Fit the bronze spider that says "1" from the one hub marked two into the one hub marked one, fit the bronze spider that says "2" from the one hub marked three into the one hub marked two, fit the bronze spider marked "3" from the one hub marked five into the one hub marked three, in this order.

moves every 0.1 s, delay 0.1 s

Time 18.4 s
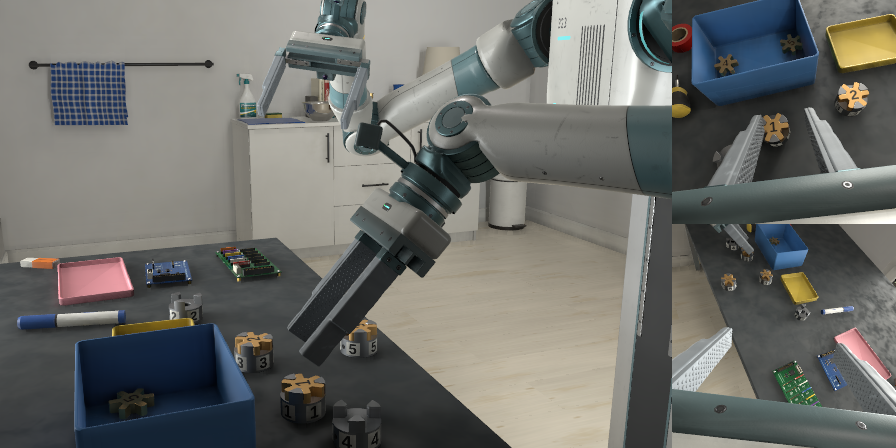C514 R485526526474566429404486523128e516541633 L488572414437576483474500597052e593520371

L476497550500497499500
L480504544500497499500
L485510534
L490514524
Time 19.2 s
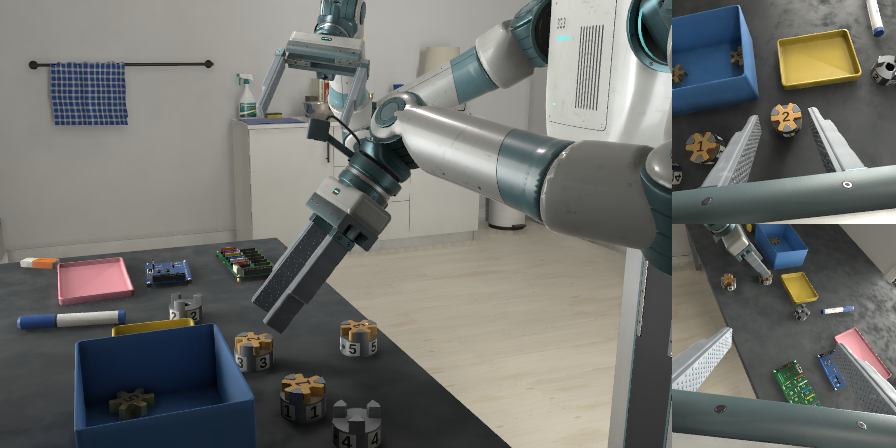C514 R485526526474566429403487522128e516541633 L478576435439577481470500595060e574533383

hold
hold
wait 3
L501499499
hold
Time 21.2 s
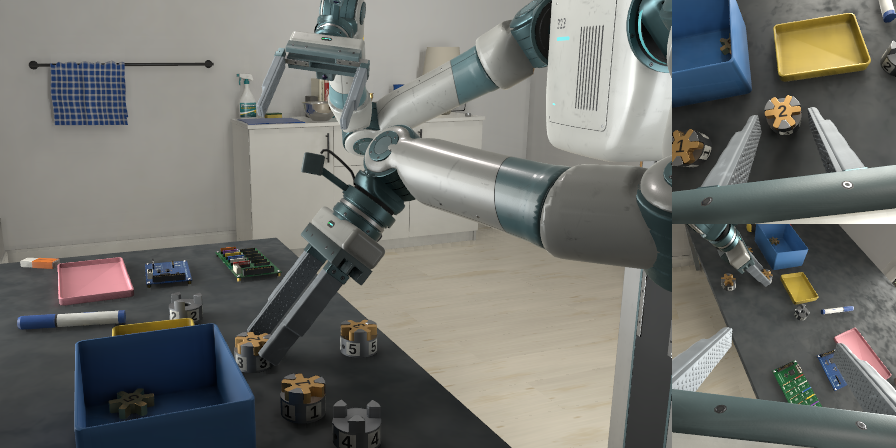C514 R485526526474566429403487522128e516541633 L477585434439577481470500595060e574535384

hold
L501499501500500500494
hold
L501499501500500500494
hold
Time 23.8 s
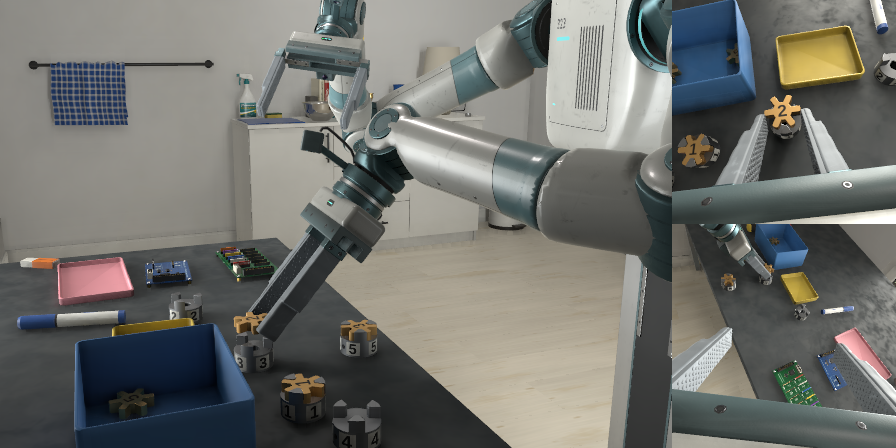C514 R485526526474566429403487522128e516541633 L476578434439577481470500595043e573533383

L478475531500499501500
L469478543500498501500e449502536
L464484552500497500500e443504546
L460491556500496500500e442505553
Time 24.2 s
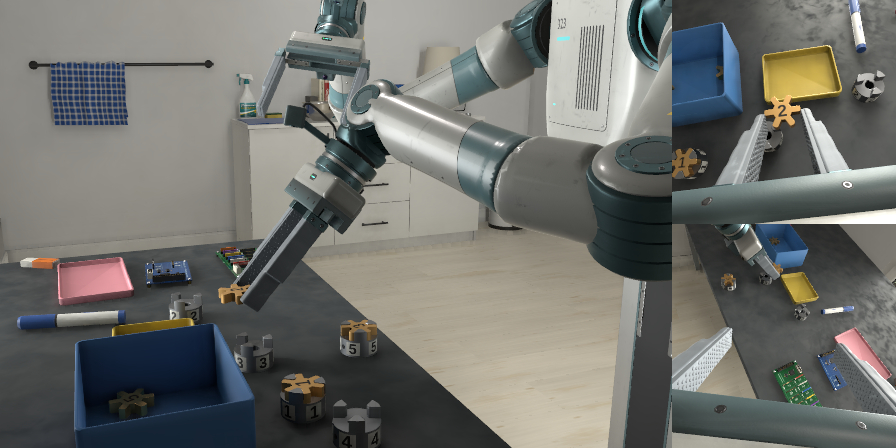C514 R485526526474566429404486523128e516541633 L470571443439577480469500595043e563533390

L460497556
L464504551500497501500
L470508544499498501500
L477515534499498501500
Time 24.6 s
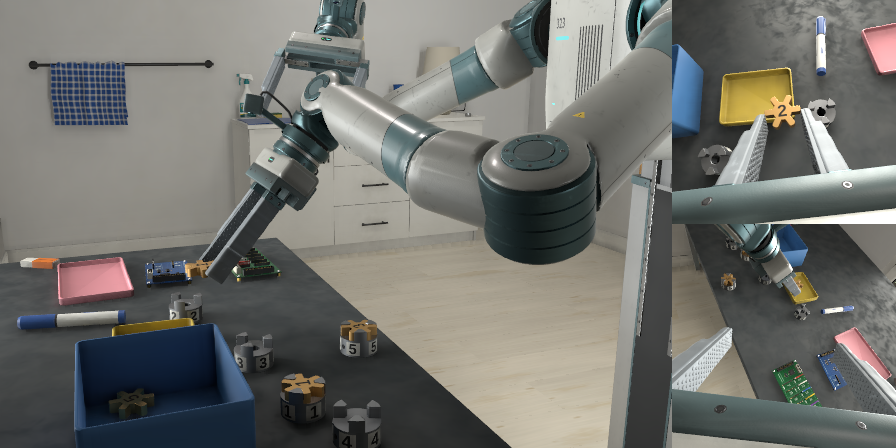C514 R485526526474566429403487523128e516541633 L456570461440577478465500594043e545534407

L483518525e484504525
L490519515e491499512
L495516507e495496504
L499510502e498497500
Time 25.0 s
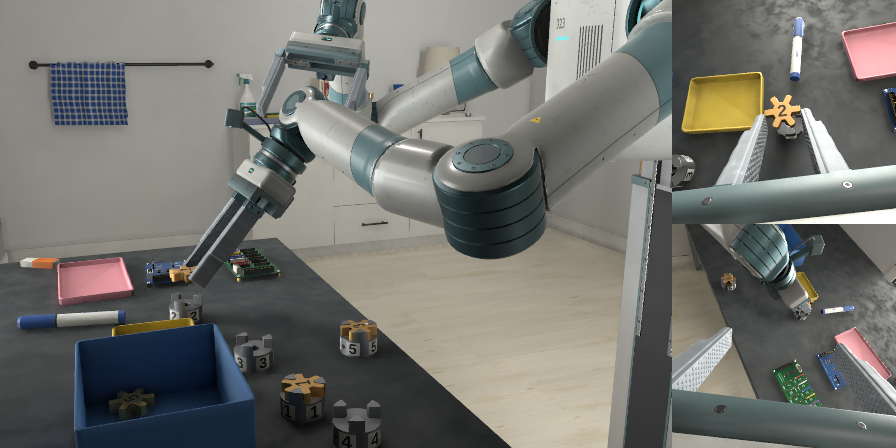C514 R485526526474566429403487523128e516541633 L450576470440576476464501593043e538536417

L501504501501500500500
hold
hold
hold
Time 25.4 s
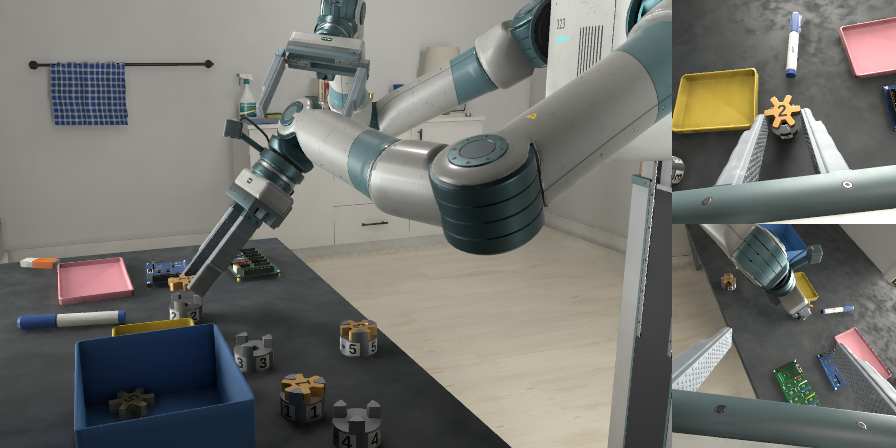C514 R485526526474566429403487523128e516541633 L449578471440577477464500593043e537535417

L501500499
L501502499
L501505499
L501506500
L501506500
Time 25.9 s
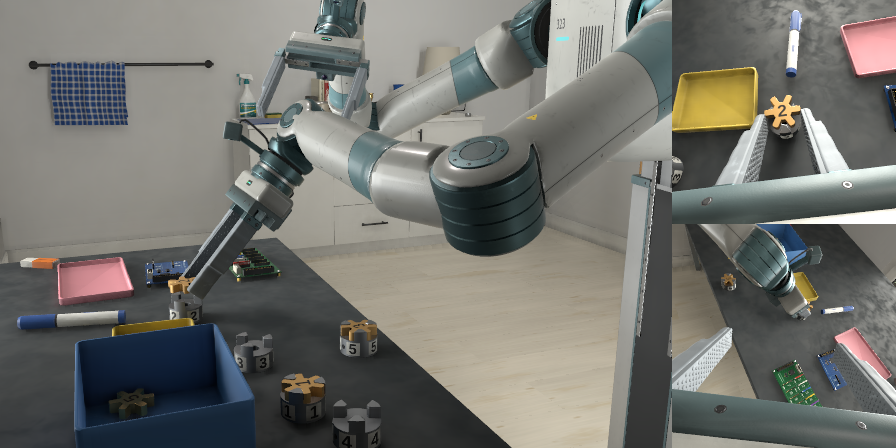C514 R485526526474566429403487522128e516541633 L449579471440577477463500593043e538536417

L502506500
L502506500
L501506500
L501505500
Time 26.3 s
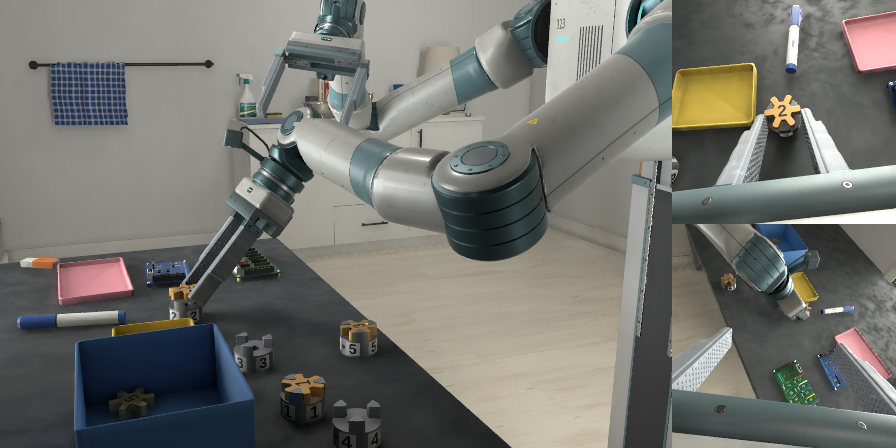C514 R485526526474566429403487522128e516541633 L449582471440577476463500593043e538537417

L501506500
L501505500
L501506500
L501504500
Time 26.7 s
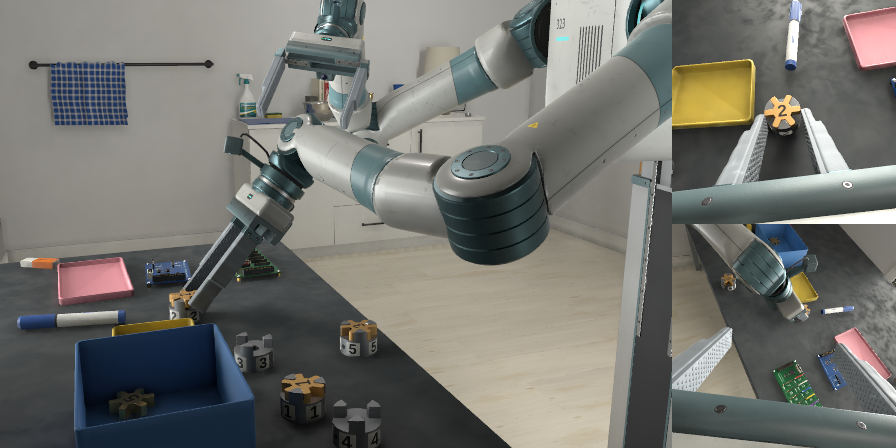C514 R485526526474566429403487522128e516541633 L449584471440577477463500593043e539538417

hold
hold
L501500500500500500510
L501499500500500500509
hold
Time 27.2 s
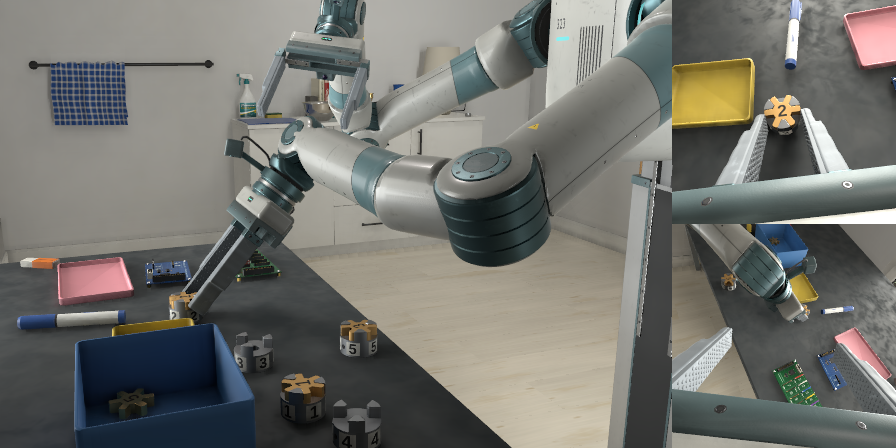C514 R485526526474566429403487522128e516541633 L449585471440576476463500593053e539539418

hold
hold
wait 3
L501491500
L503482499
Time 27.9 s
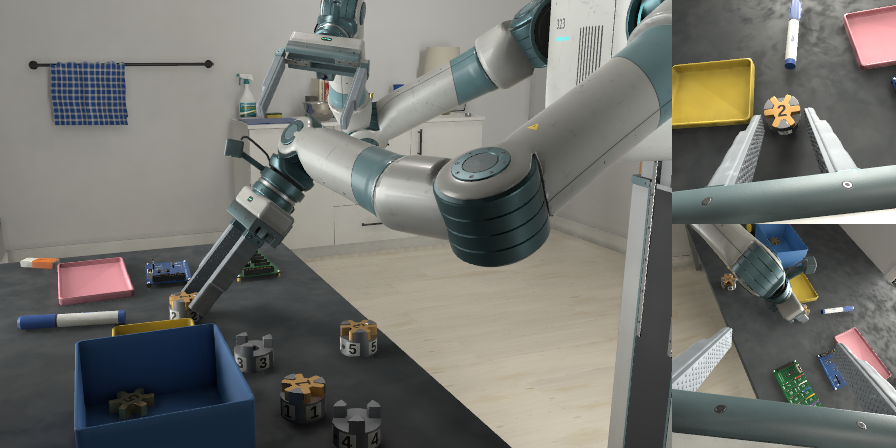C514 R485526526474566429403487522128e516541633 L449585471440576476463500593052e539539418

L510469496500499500500
L521461491500498499500e500481485
L536461484500496499500e503470474
L550467478501495499500e508461464
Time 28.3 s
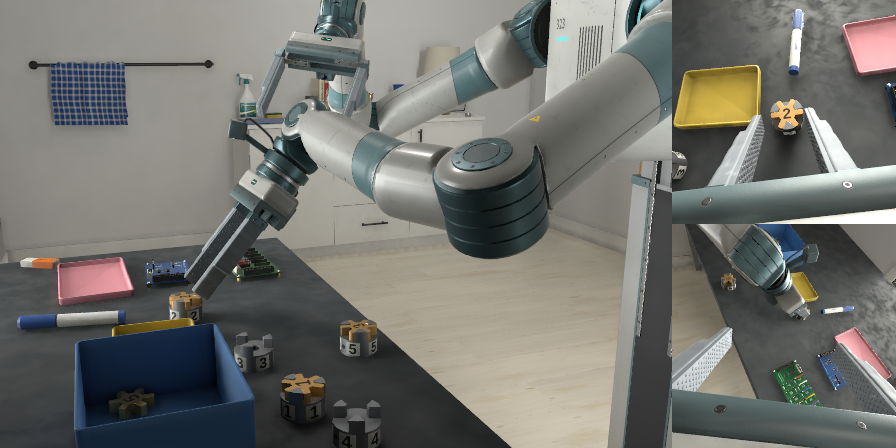C514 R485526526474566429403487522128e516541633 L452577470440576476463500593052e538535415

L560478473501494499500e513459460
L566487471501493498500e519467460
L568494470500493498500e522473463
L569498470500493498508e525480466
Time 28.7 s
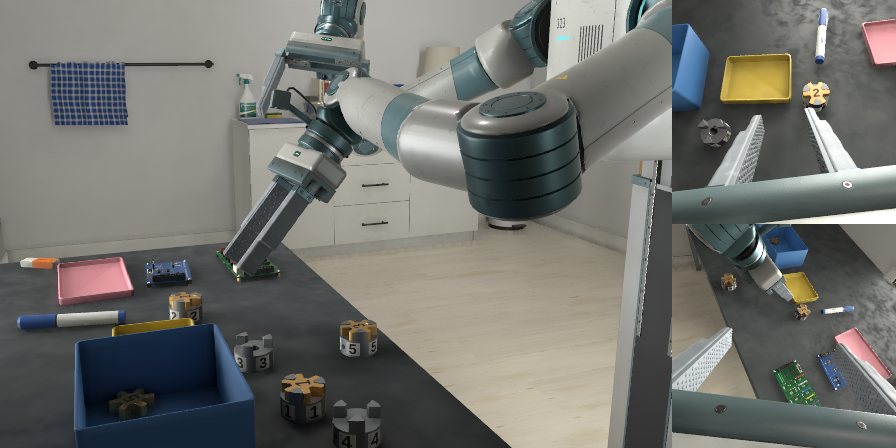C514 R485526526474566429403487522128e516541633 L469568462442577473457499591052e542523403

L568501470500493498500e526479467
L567504471501493498500e527482470
L560507474501493498500e526489474
L552511478501494498500
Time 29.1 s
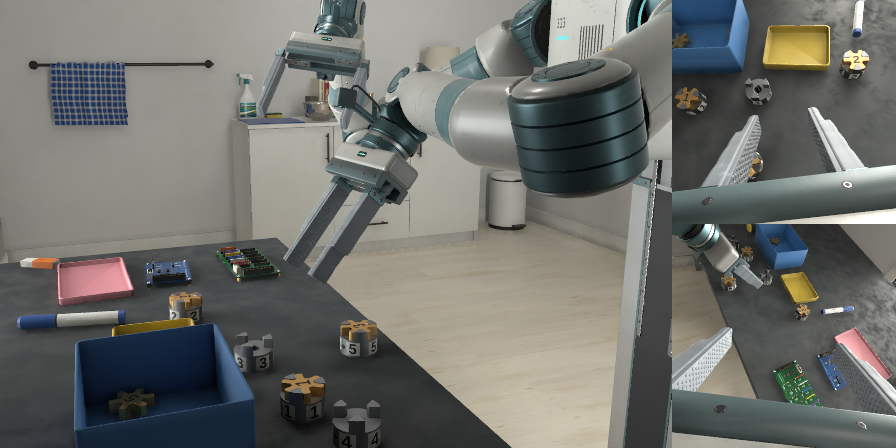C514 R485526526474566429403487522128e516541633 L491568452445577469451499587060e551516392

L541515483500495498500
L532518487
L521518492
L512516495
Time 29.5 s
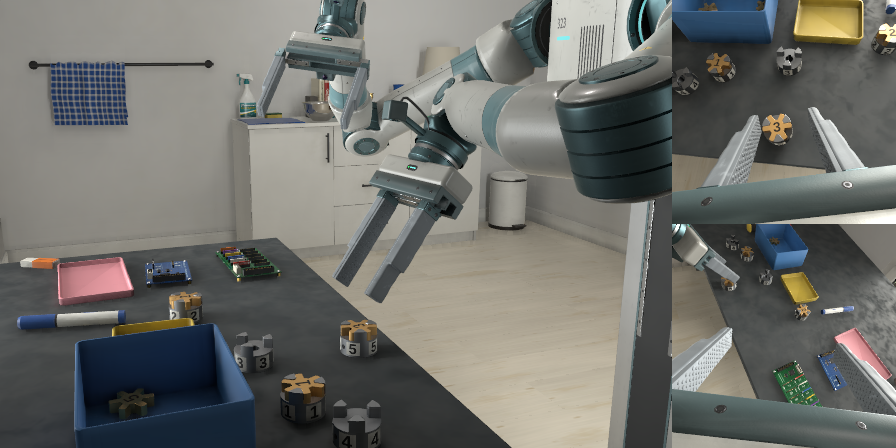C514 R485526526474566429403487522128e516541633 L507573446448579467446500584060e560518385

L505510498
hold
hold
hold
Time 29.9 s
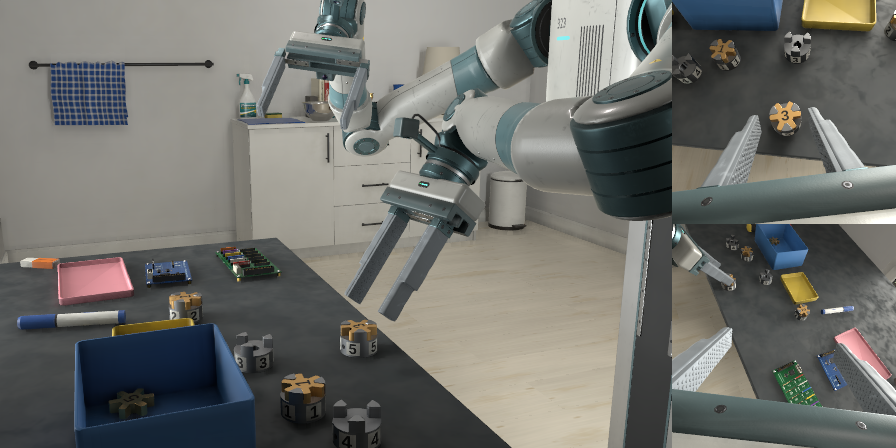C514 R485526526474566429403487522128e516541633 L508577445448579467446500584060e562520385

L500506500
L498512500
L498516500
L498516500
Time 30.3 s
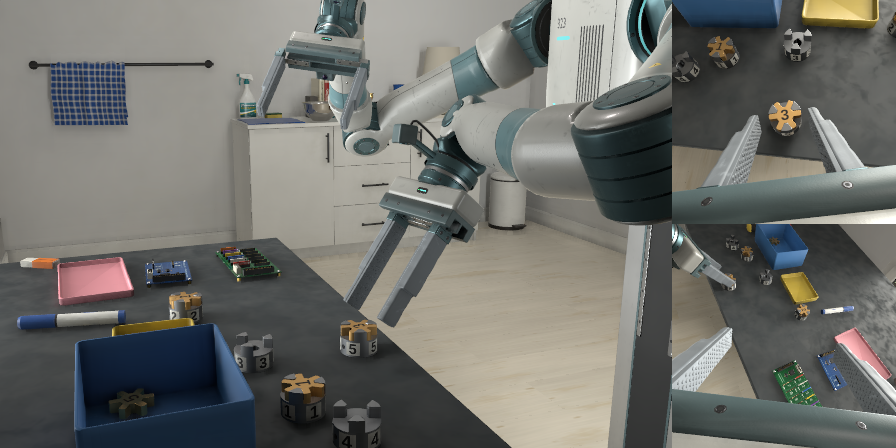C514 R485526526474566429403487522128e516541633 L508579445448579466446500584060e562521385

L499514499
L500512500e501503500
L500508500
hold
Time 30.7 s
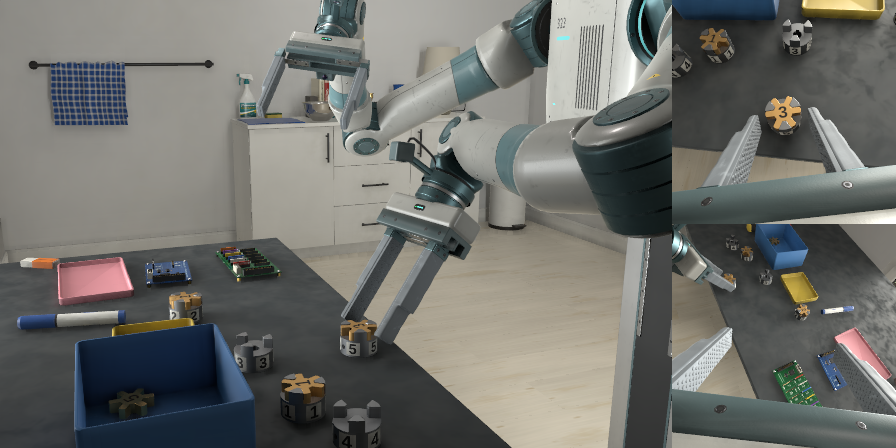C514 R485526526474566429403487522128e516541633 L507584444448579466446500584060e563523385

hold
hold
hold
L501499500500500500494
hold
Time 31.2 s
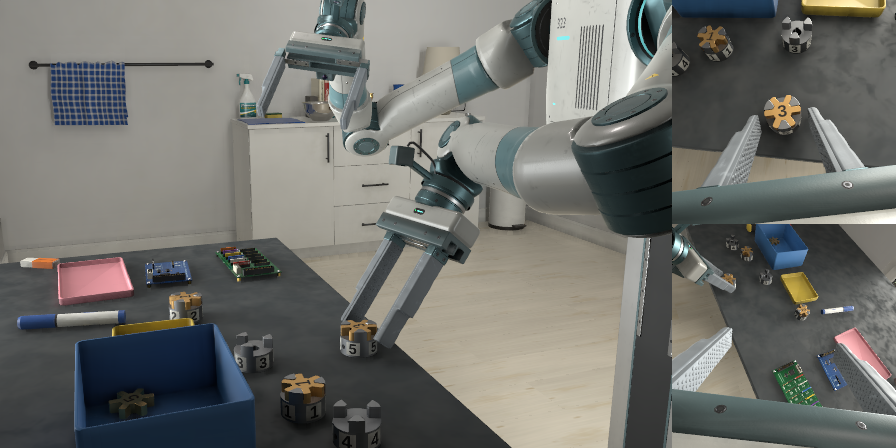C514 R485526526474566429403487522128e516541633 L507585444448579467446500584060e563523385

L501499501500500500494
hold
L501499501500500500494
hold
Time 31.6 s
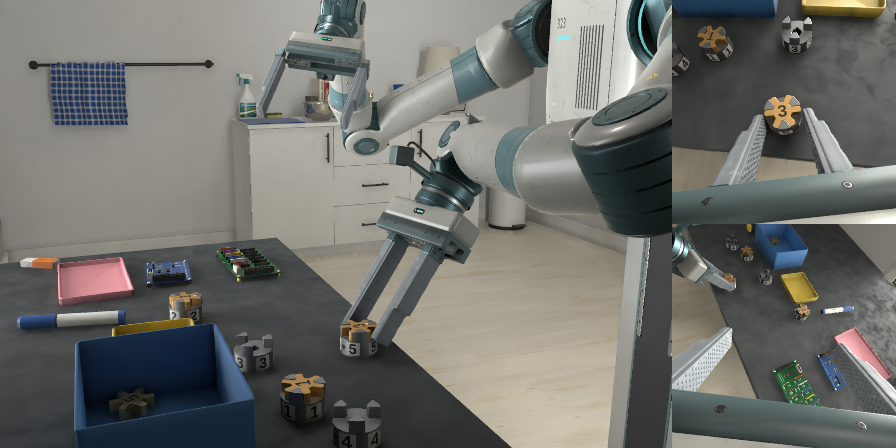C514 R485526526474566429403487522128e516541633 L507585444448579467446500584043e563523385

L501499500500500500494
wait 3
L501495500
L501492500
L501488500
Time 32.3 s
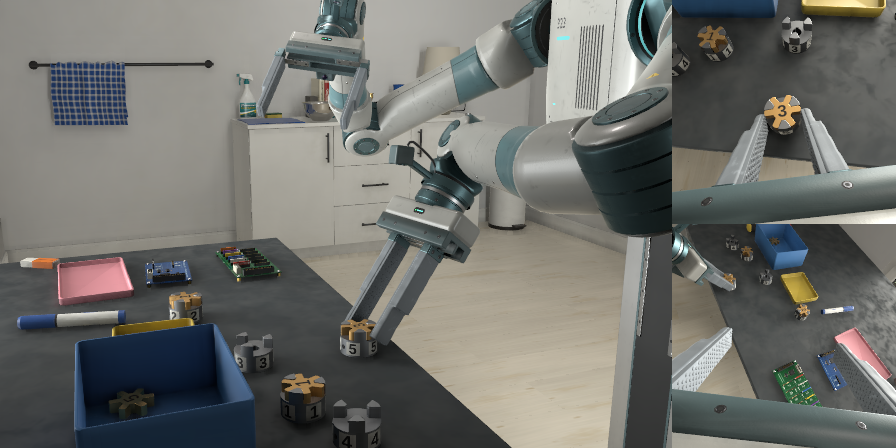C514 R485526526474566429403487522128e516541633 L507584444448579467446500584043e563523385

L501486501
L501485501
L501486501
L501490500
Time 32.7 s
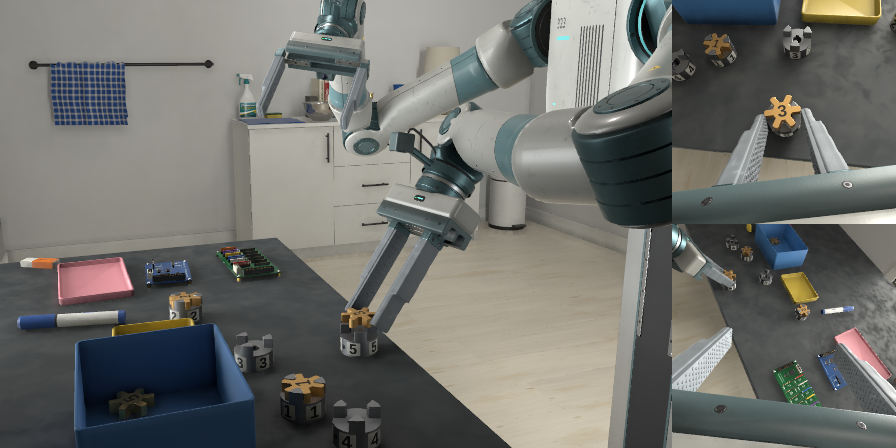C514 R485526526474566429403487522128e516541633 L507580444448579467446500584043e562521385

hold
hold
hold
L497492500
L492485498500502500500
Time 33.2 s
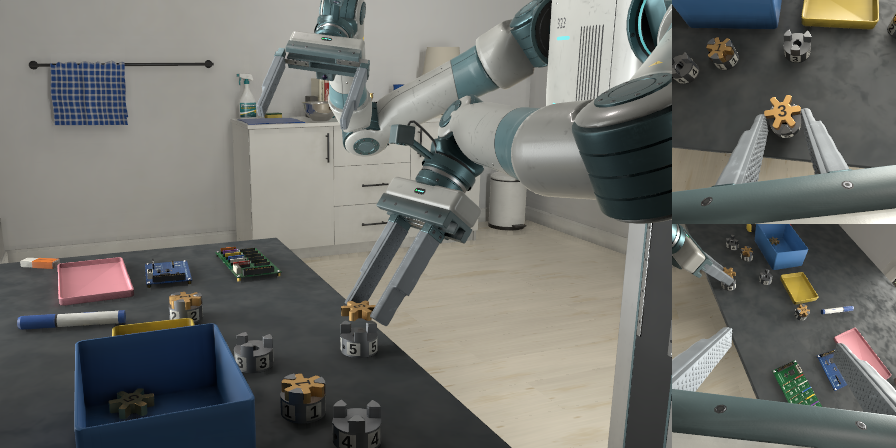C514 R485526526474566429403487522128e516541633 L507579444448579467446500584043e562520385

L480478494500505500500
L468476489500508501500e506474489
L454480485500512501500
L445487482500515501500
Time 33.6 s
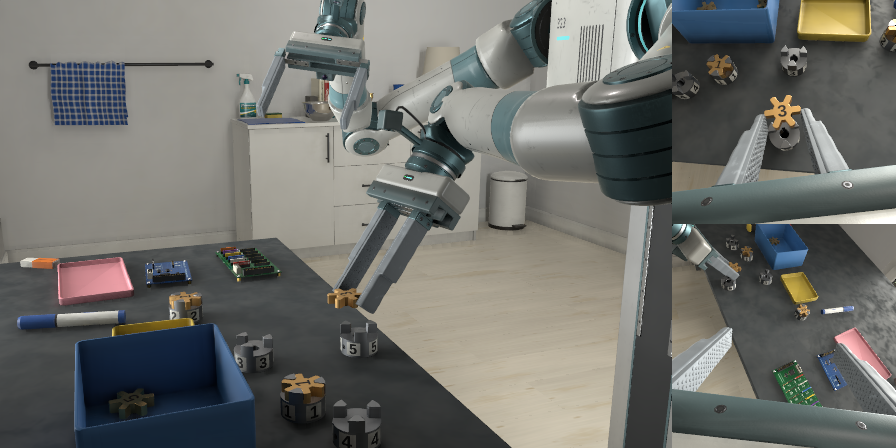C514 R485526526474566429403487522128e516541633 L500572442447579470451500587043e563513382

L445497482500516501500
L450505483500515501500
L461513487500511501500
L472518491500507501500e501504500
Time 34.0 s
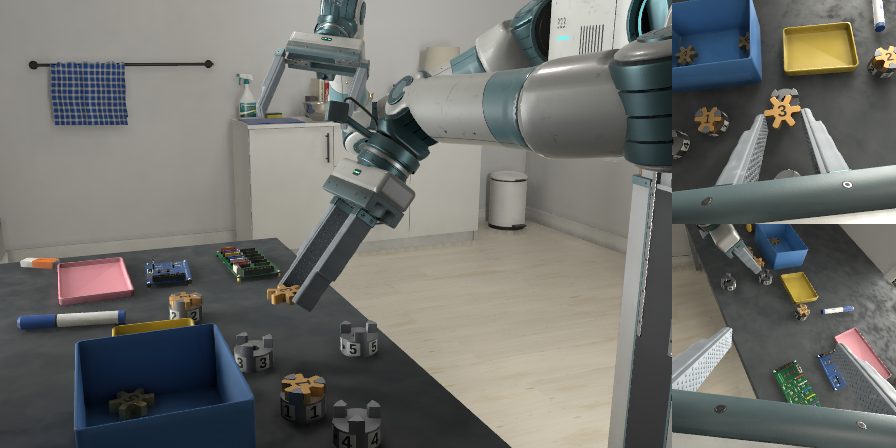C514 R485526526474566429404487523128e516541633 L484571437443579478464500593043e566510379

L485518495500504501500e499505502
L493515498
L499509500
L500504501
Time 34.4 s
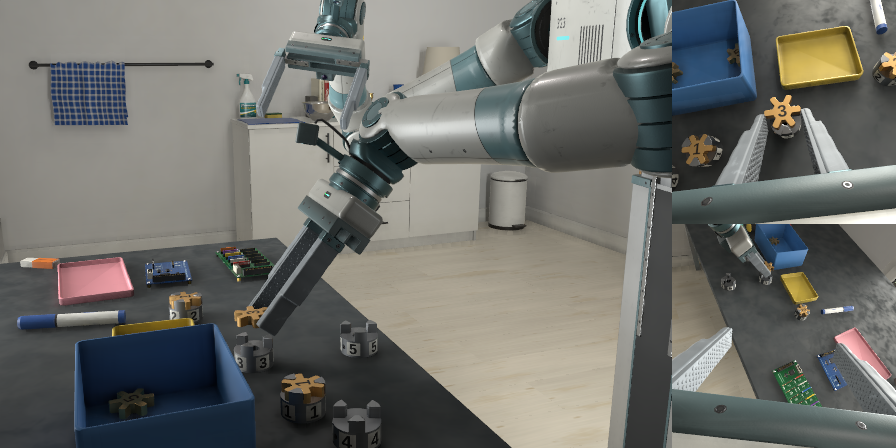C514 R485526526474566429403487522128e516541633 L476578434441579481470500595043e567511379

hold
hold
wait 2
L502501501
L502503501
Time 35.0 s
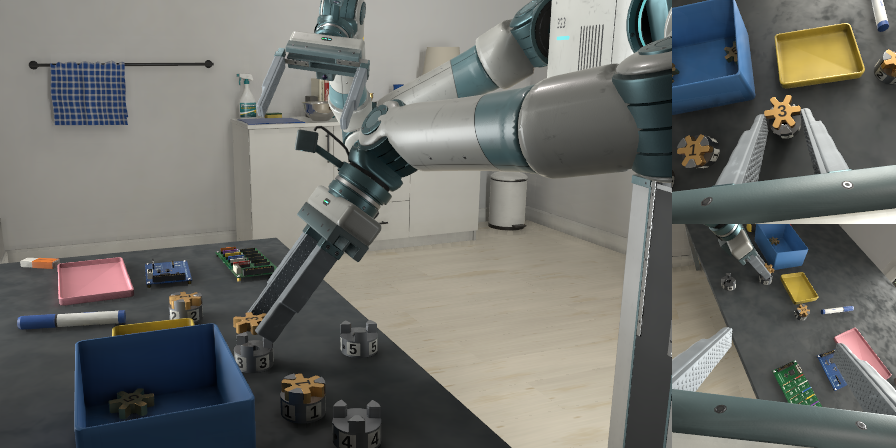C514 R485526526474566429403487522128e516541633 L476579434441579482470500595043e567512379

L501505501
L501506500
L501506500
L501506500
